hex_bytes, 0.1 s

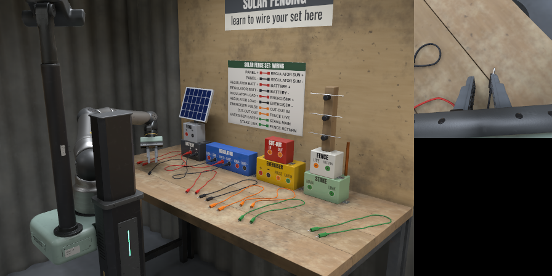R -278 564 1819, 8 87 -49, -99 0 -15, 25. Base. Camera 630, 0 24 97, 100 1 0

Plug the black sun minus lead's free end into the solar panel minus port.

7E982583679E80B8DFC6F800800800
